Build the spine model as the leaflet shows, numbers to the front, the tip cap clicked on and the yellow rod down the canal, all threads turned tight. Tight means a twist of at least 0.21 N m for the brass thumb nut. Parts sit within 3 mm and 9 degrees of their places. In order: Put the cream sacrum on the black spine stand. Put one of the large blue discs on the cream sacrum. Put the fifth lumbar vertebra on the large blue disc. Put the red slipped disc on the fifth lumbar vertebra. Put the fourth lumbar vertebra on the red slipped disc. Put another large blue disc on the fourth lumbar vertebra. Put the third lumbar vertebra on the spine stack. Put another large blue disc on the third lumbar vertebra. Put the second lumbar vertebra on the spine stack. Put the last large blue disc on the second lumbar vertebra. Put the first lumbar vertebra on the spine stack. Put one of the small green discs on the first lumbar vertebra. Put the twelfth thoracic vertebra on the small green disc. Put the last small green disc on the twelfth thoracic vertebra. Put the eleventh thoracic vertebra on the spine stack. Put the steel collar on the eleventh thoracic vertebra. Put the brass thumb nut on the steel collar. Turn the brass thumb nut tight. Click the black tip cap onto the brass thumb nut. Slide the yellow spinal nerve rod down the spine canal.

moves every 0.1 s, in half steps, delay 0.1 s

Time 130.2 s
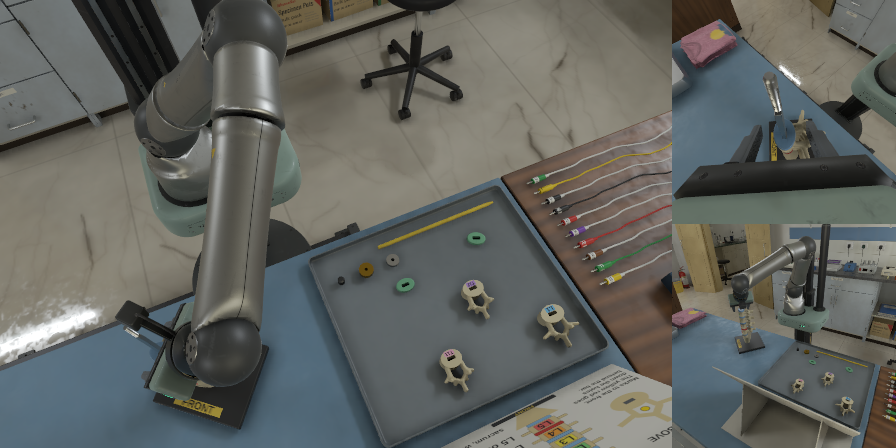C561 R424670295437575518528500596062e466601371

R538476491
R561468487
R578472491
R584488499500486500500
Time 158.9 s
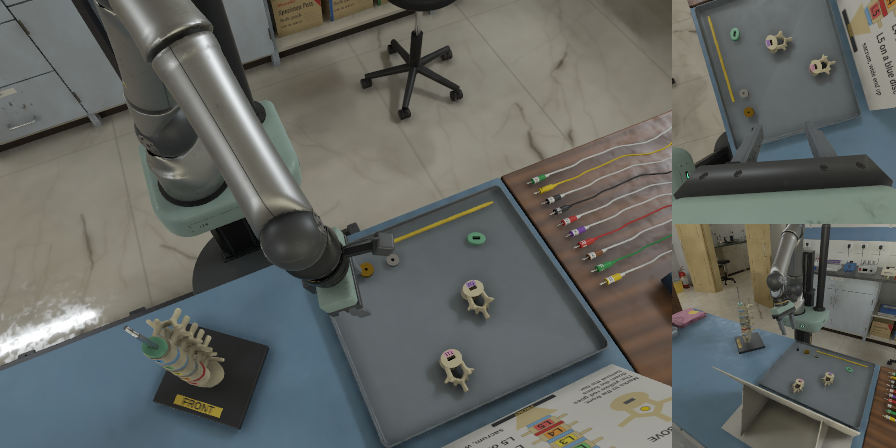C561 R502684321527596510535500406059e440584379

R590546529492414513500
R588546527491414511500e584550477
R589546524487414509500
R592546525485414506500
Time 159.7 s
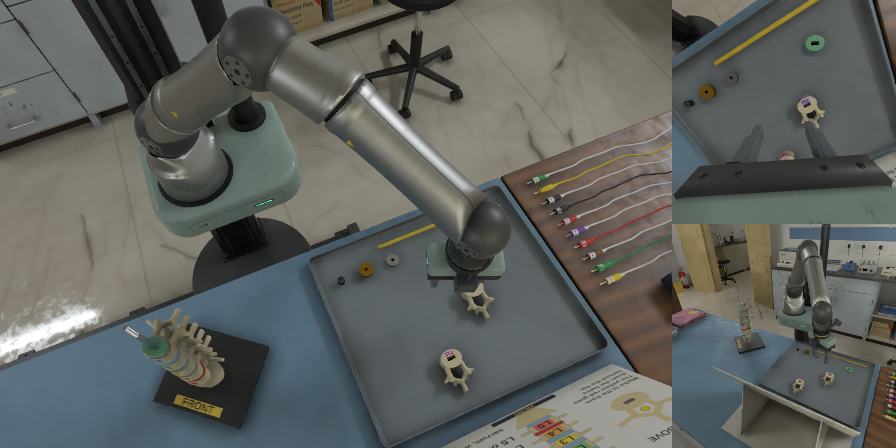C561 R540703331500600506600500505059e469604371

R557528512491448497500e536534507
R532514508495472496500
hold
R501498497499500498500
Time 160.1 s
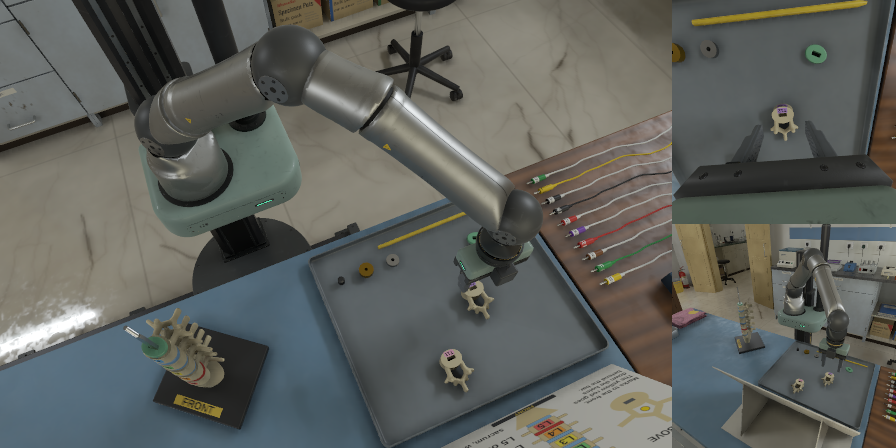C561 R551708334500600500593499537059e478612371

hold
R500504500500500500496
R498520501
R497536499
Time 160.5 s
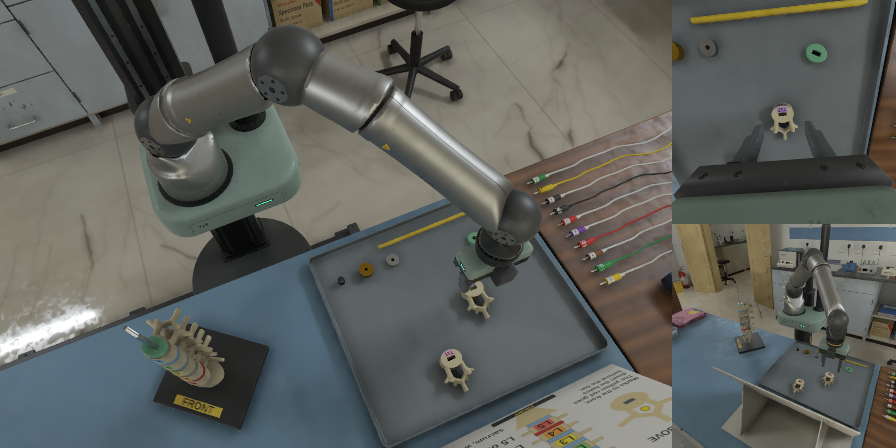C561 R551710333500600500593499537055e478612371

R499544498500498500500
R499544498
R500538500
R500528500
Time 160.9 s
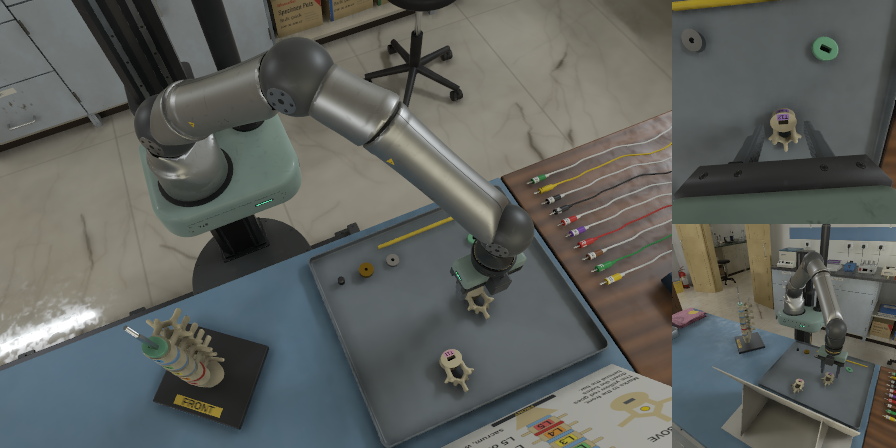C561 R550720333500600500593500538055e480616369

R500514500
hold
hold
R500500500500500500460
R500500500500500500460
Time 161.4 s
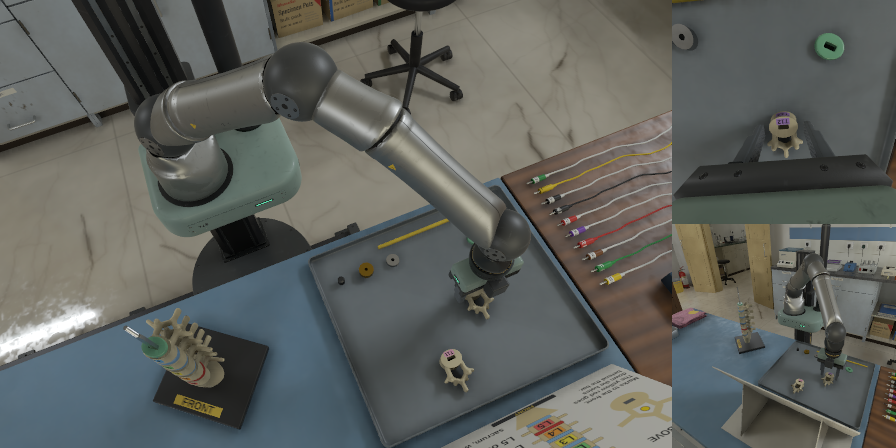C561 R550721333500600500593499538055e481617369

R500500500500500500460
R500500500500500500490
R500494500500500500490
R498468501500500500490
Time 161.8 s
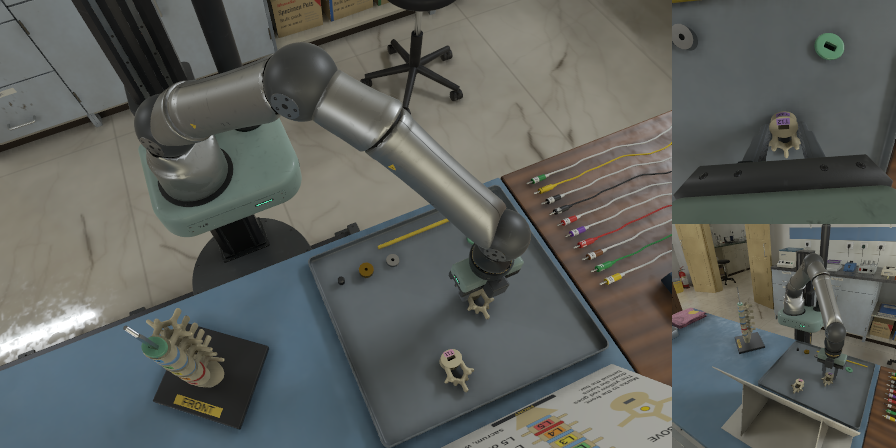C561 R550721333500600500593500538040e481617369

R494440499
R479420495
R466418492500506500500e462450516
R460436491501532502500
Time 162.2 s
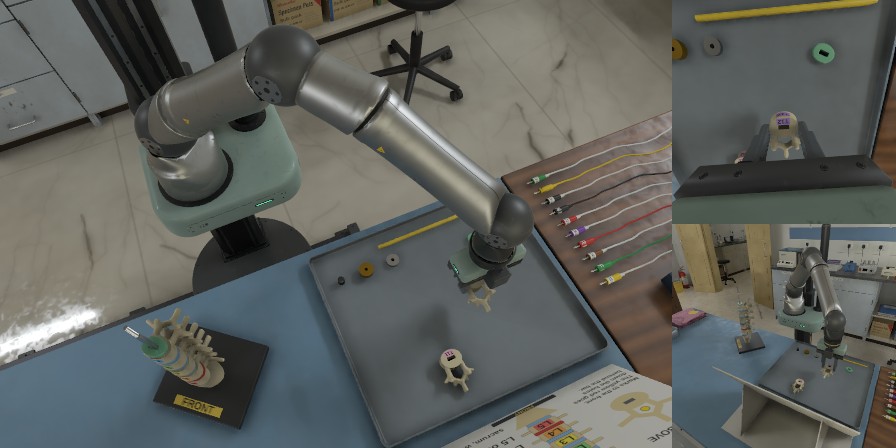C561 R546705332501600500593499536040e474608371

R458454492501558502500
R441454487500572500500
R422442485500576500500
R413436482499576503500
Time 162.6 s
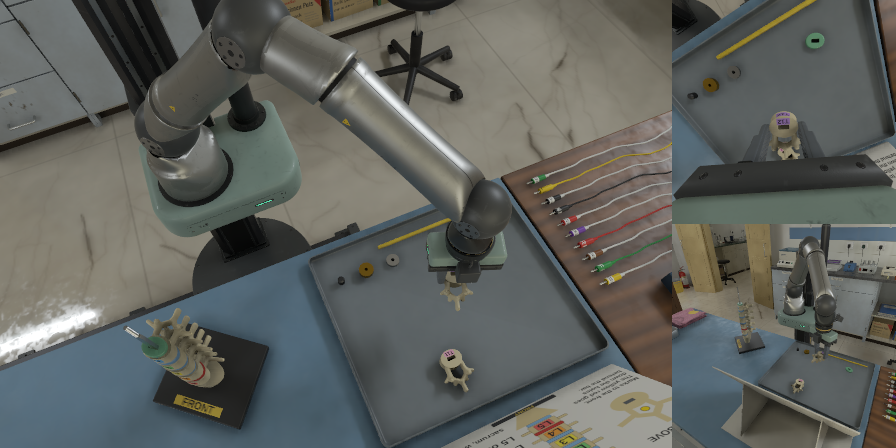C561 R533694330501600500599499485040e464597376

R413436482499576503500
R413436482500576500500e441456530
R412436480500576500500e443460529
R410436481501576502500e440464526
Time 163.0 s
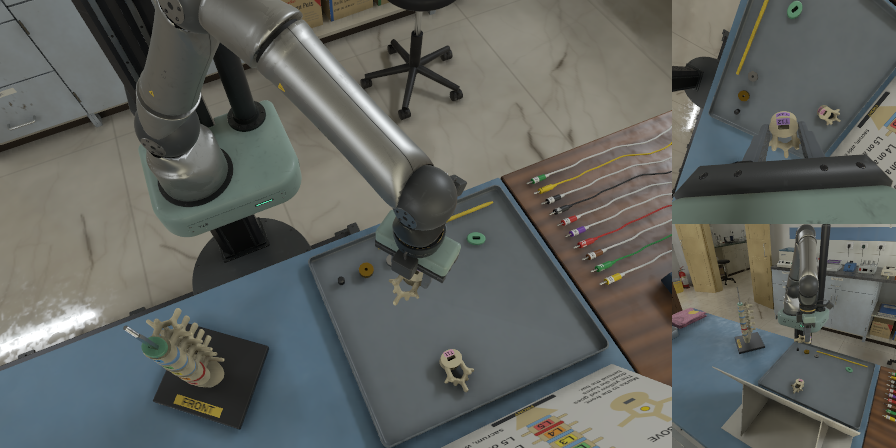C561 R513679326501600499574499432040e451587383

R410436481501576502500
R413436482501578502500
R413436482501578502500
R412436480499576503500
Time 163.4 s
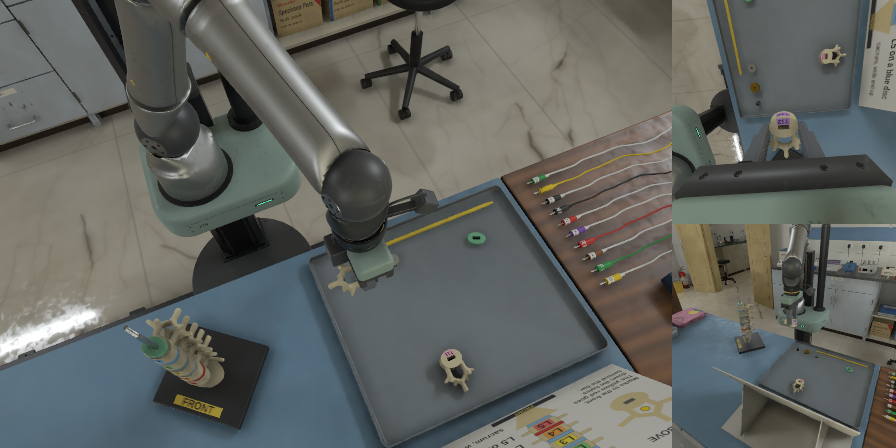C561 R493665322501600500522499403040e436581388

R412436480499576503500
R413436482501576502500
R413436482500576500500
R412436480498576501500
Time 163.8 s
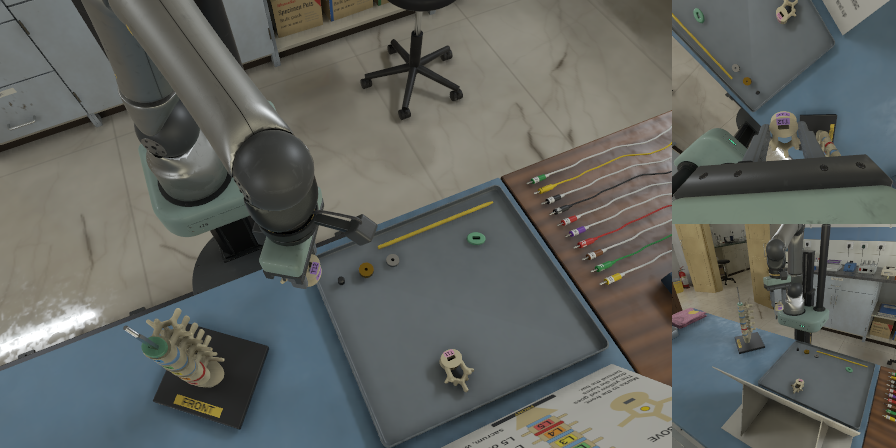C561 R474651318500600499464500407040e422577391

R412436480501576502500
R412436480501578502500
R416438482500578500500
R429450485500582500500
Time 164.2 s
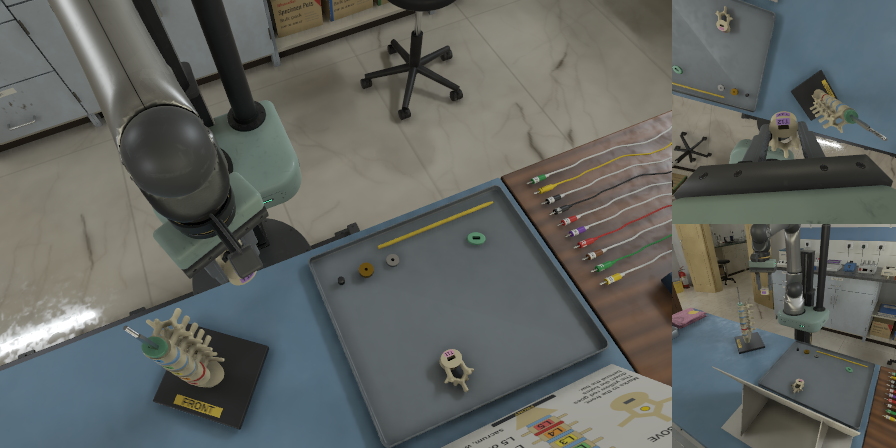C561 R456638314500600500422500438040e414576393

R442462482501584502500
R435470469501570502500
R420474453498556501500
R419488441498558501500
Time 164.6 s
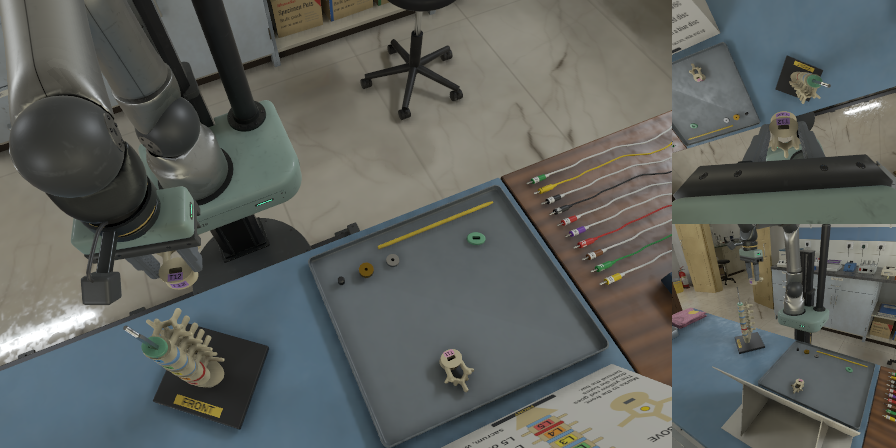C561 R438629307500600500400500495040e411576393

R431504438501562502500
R453522452500544500500
R473534470498520501500
R488524489e514504493
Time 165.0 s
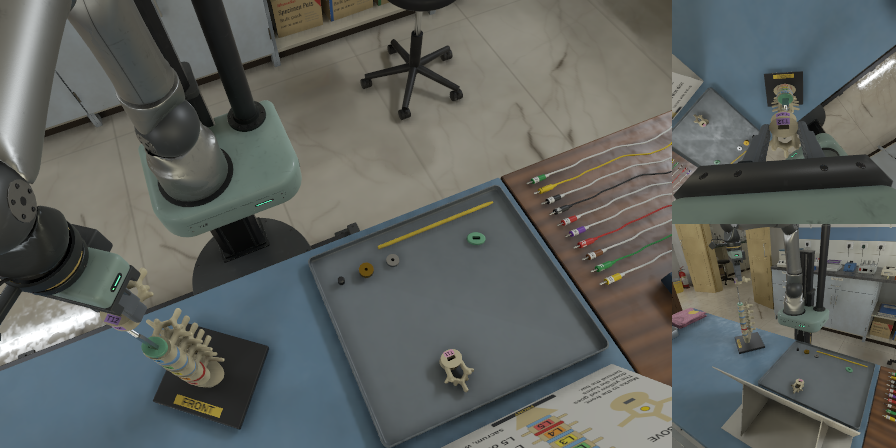C561 R427633296499600500404499528040e418577386

R498508497
hold
hold
R502504499
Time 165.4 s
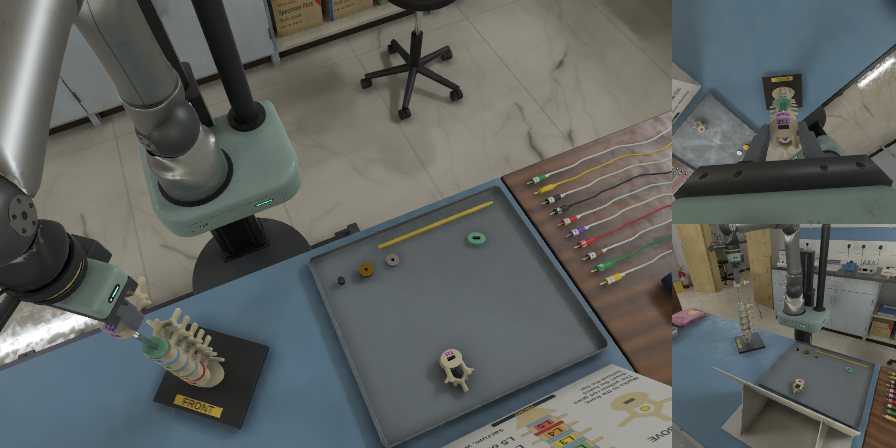C561 R426634296499600500404499528040e419578386

R502506499
R499506498
R500506500
R500504500
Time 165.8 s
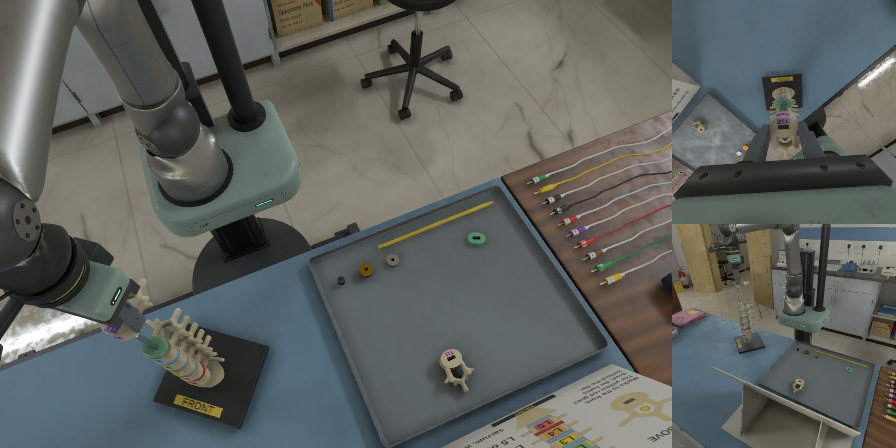C561 R426635296499600500404499528040e419578386

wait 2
R500500500
hold
R500516500
R500544500
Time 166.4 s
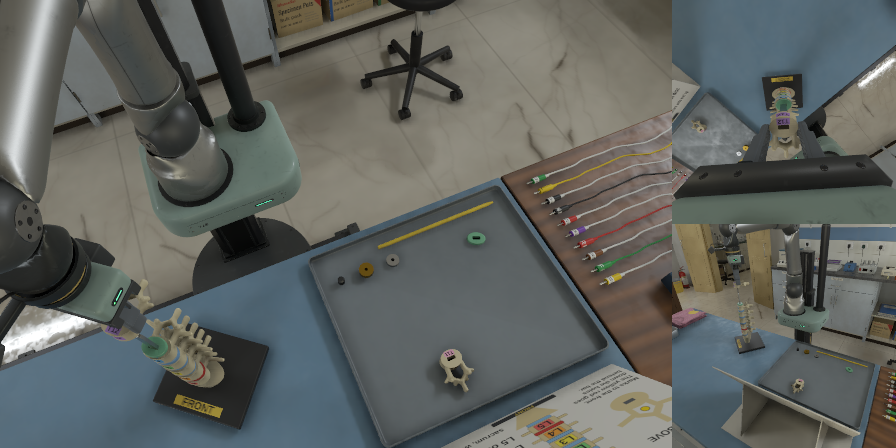C561 R426636296499600500404499528040e419578386

R500568500
R500580500
R500572500
R500552500
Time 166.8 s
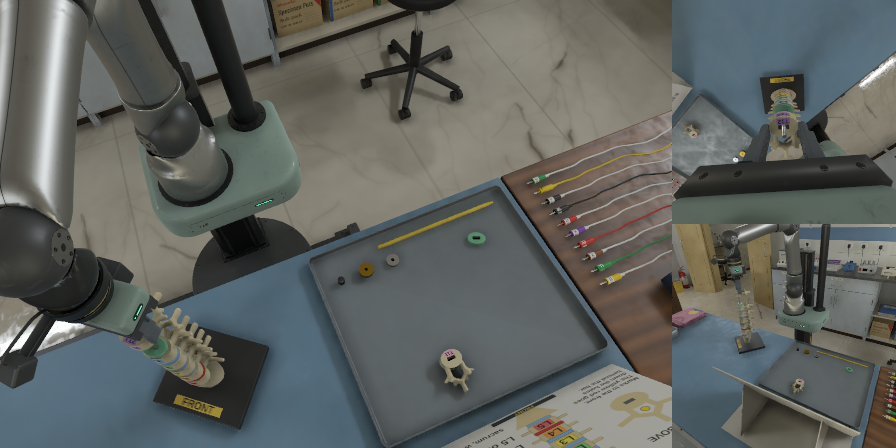C561 R426651296499600500404499528040e421578385

R500530500
hold
hold
hold
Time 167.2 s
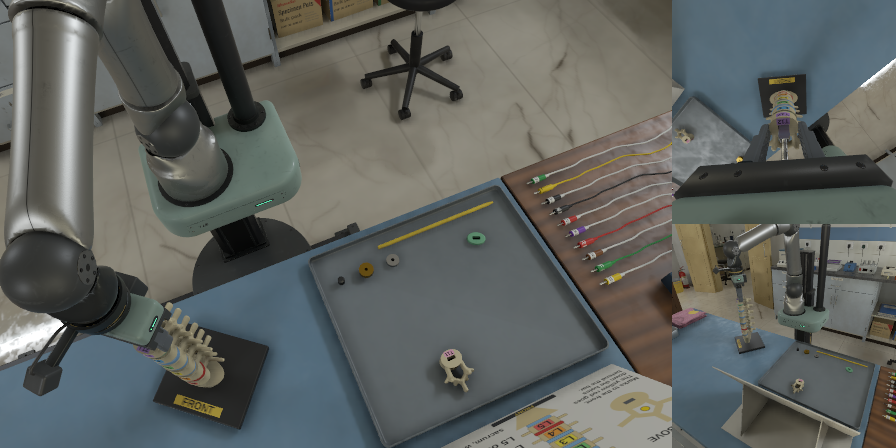C561 R426657296499600500404499528040e422578384

R500500500
R500500500500500500516
hold
hold
hold
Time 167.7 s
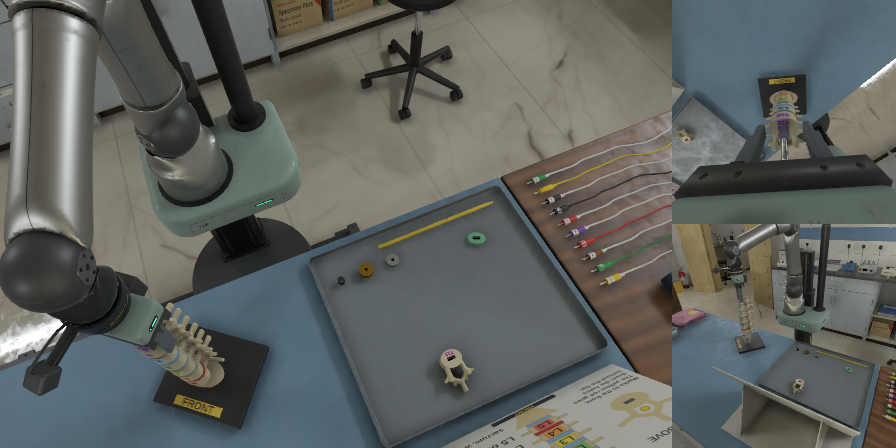C561 R426657296499600500404499528056e422578384

R500496500
R500470500
R500440500
R500422500
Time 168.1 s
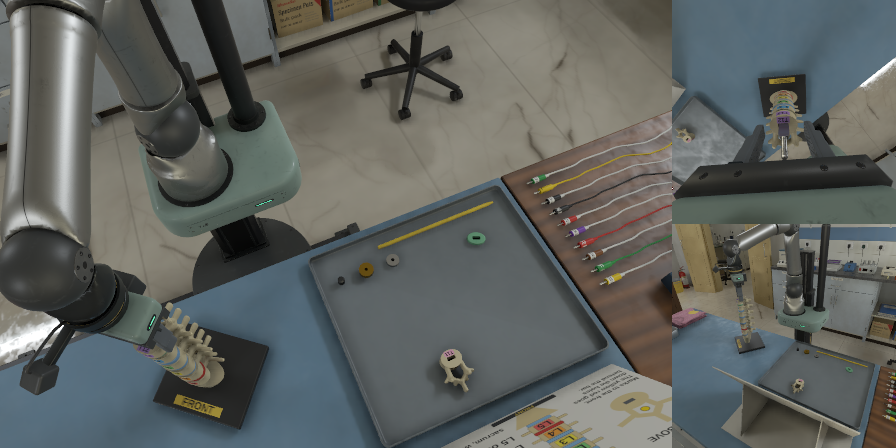C561 R426652296499600500404499528056e420578385

R505422504
R528454517
R556494532502498499500
R572528543
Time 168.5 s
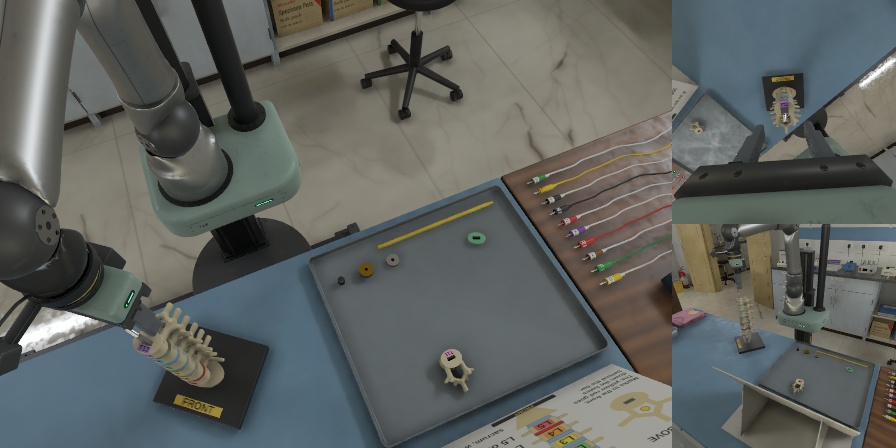C561 R431639298499600500404499528056e417577388

R576550545500498500500
R580560547500496500500
R582560546
R582556546500498500500
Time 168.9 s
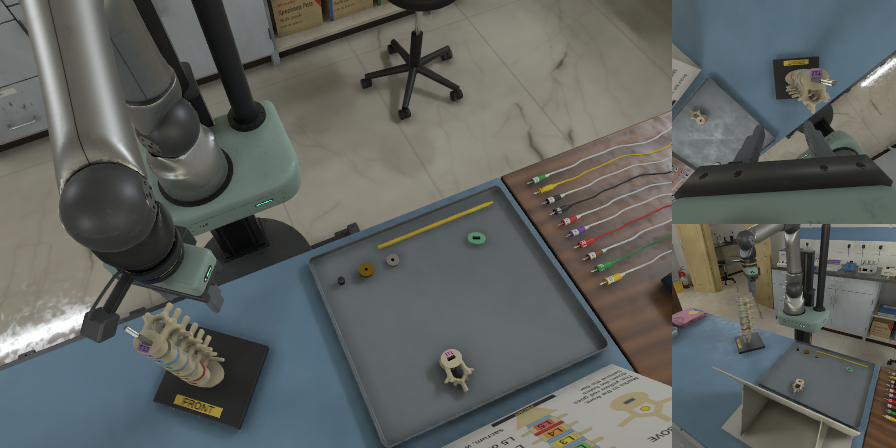C561 R448650308499600500403499526056e416577391

R582556546
R584554545499496498500
R587552543499494498500
R590550543502494499500
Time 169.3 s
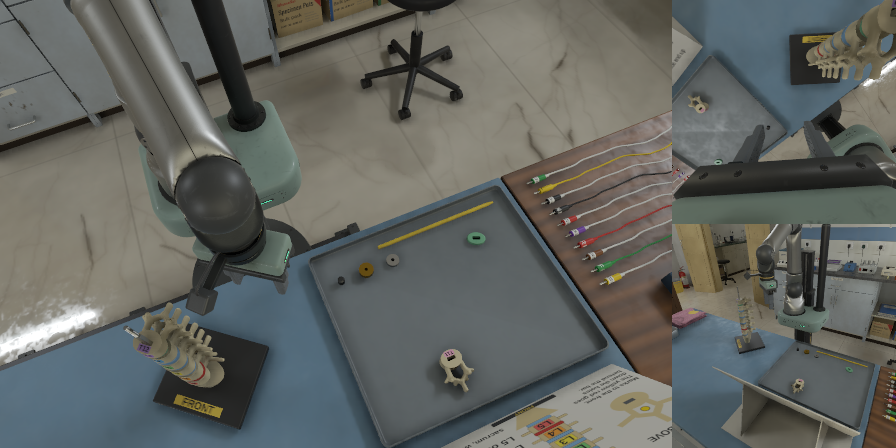C561 R467663318499600500403499523056e422577391

R588550544502496499500e556508501
R587548543499496498500
R588548544499496498500
R588548542500496500500
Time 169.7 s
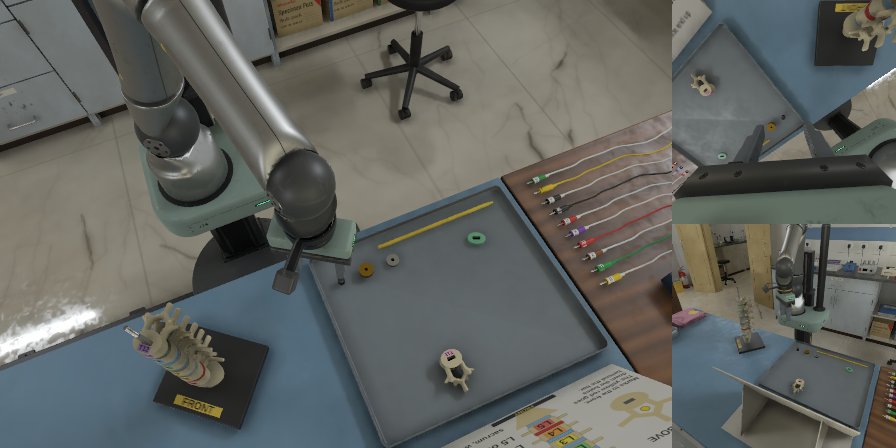C561 R487674328499600500402499520056e435580391

R590548543502496499500
R587550543501496497500
R586550541499496498500
R590548543500494500500
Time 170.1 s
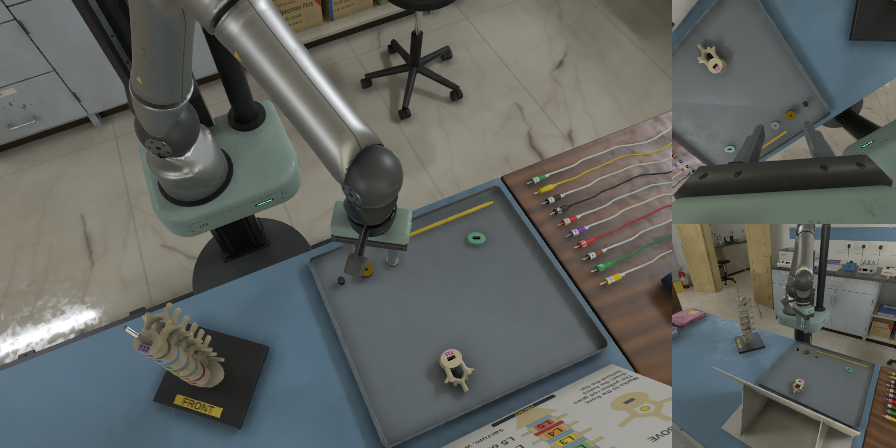C561 R507685337500600500401500517056e449585391

R590548543
R587550543501496497500
R587550543499496498500
R588548542500496500500e568548515
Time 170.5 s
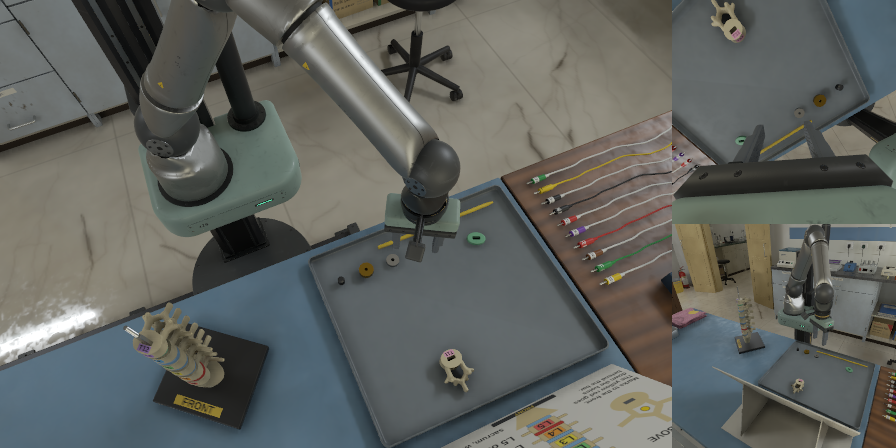C561 R526696347500600500401500514056e465594392

R590548543502496499500e566552516
R587550543501496497500
R583548540499496498500
R571540534499496498500
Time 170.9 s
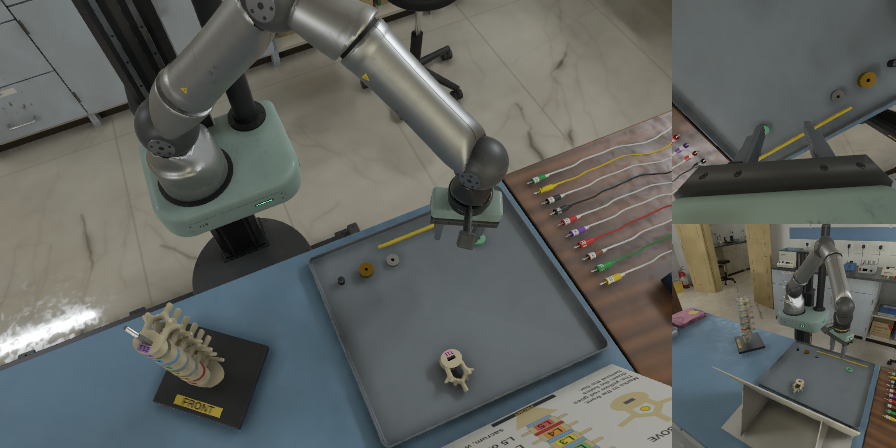C561 R546707356500600500401500511056e479606395

R554530526
R529514514
hold
hold
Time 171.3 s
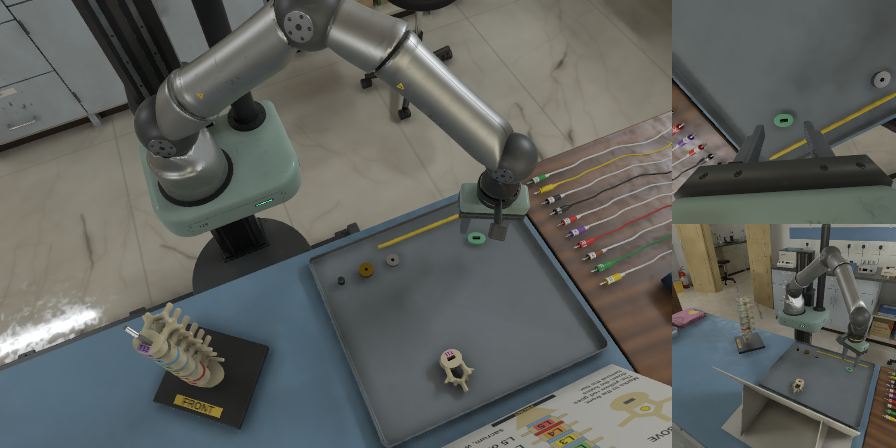C561 R556712361500600500400500509056e484612396

hold
hold
R500520500500498500496
R500538500500496500500
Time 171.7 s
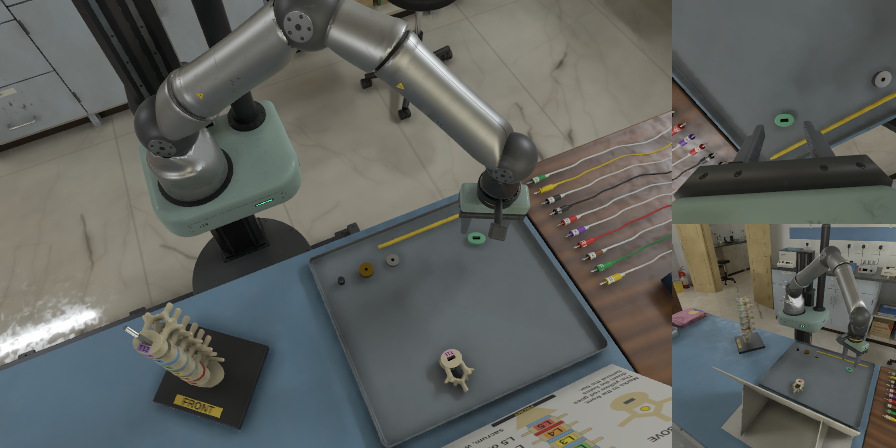C561 R556714361500600500400500509056e484612396

R500546500501496502500
R498542501
R501538502500498500500
R500528500
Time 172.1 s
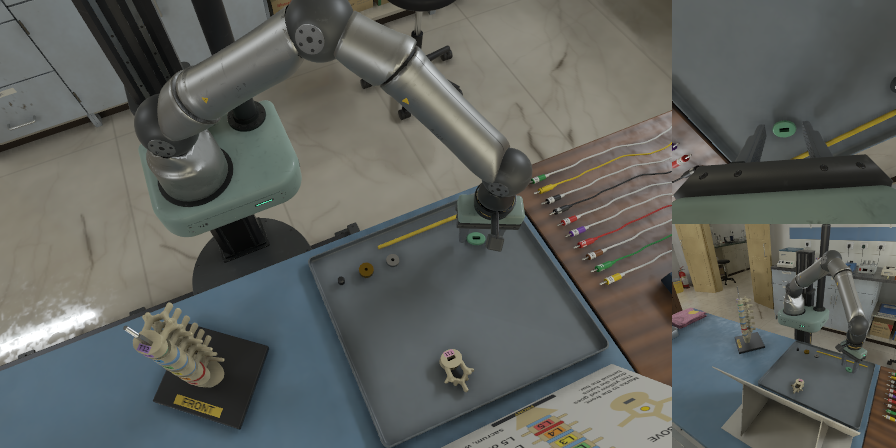C561 R556722361500600500400500507052e487616395

R500516500
hold
hold
hold
R499500498500500500460
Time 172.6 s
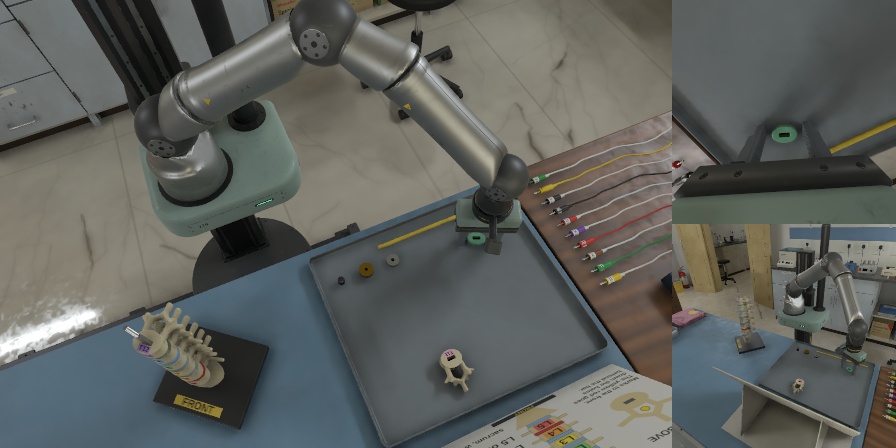C561 R556725361500600500400500506052e488618395

R499500498500500500460
R500500500500500500463
hold
R500494500
R499468498
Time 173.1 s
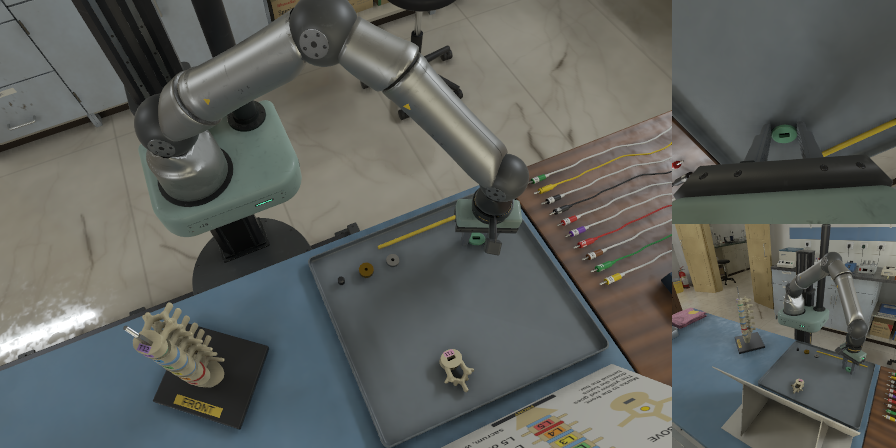C561 R556725361500600500400500506036e488617394

R496440498
R482424491
R465420480
R443426469500504500500
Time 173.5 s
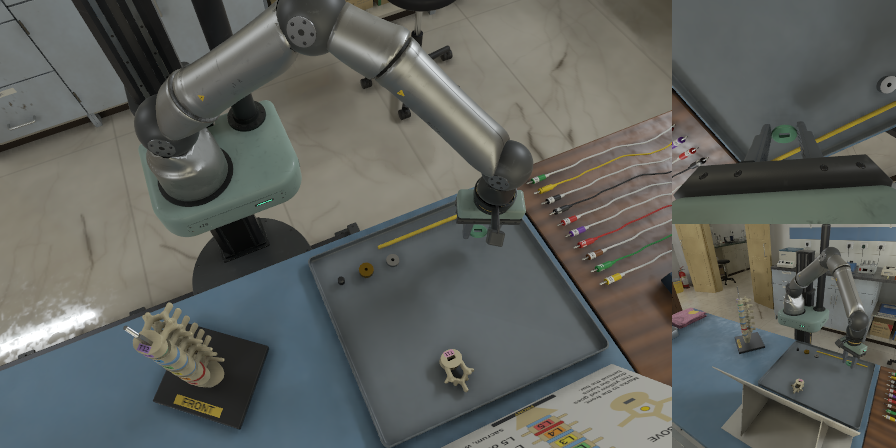C561 R553712360500600500400500506036e481608395

R427436460500506500500
R419442456
R418444454501504502500
R418444454501506502500
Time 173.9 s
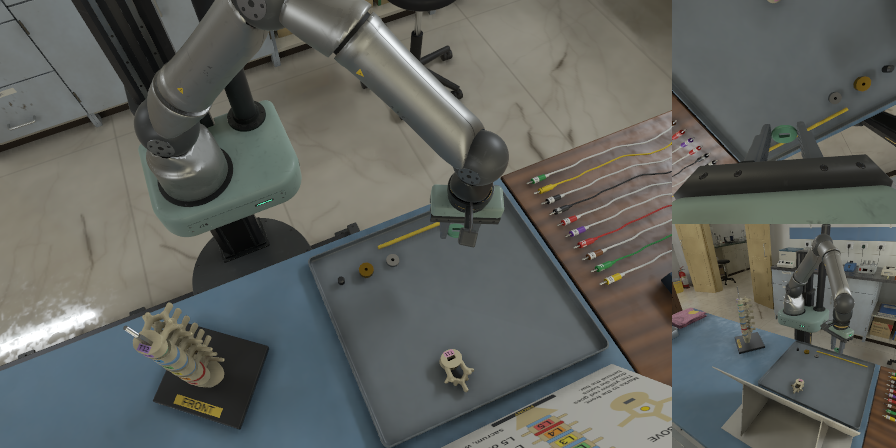C561 R537697351501600500400501509036e467595392

R416444455e440460497
R418444457498504501500
R418446457498506501500
R418446454501504502500
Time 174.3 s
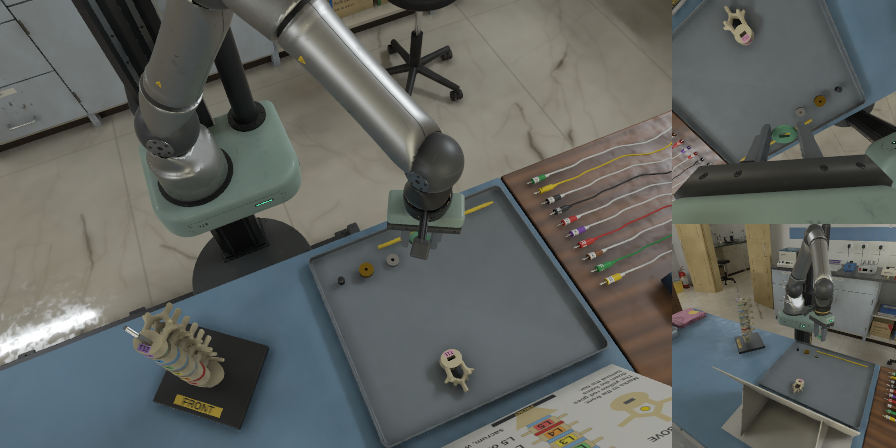C561 R518685341501600500401501513036e452586392

R418444454501504502500
R418444454
R418444457500504500500
R416446455500506500500
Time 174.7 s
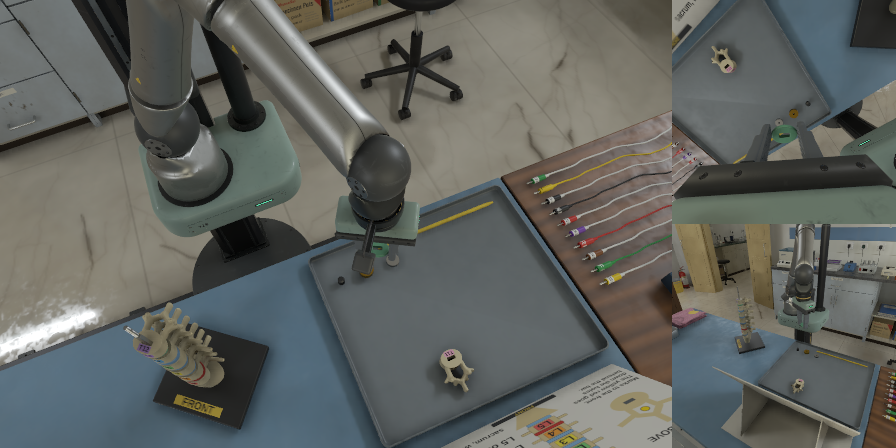C561 R500672331501600500401500516036e438581390

R419446456
R418444454501504502500
R418444454501504502500
R418446454501504502500
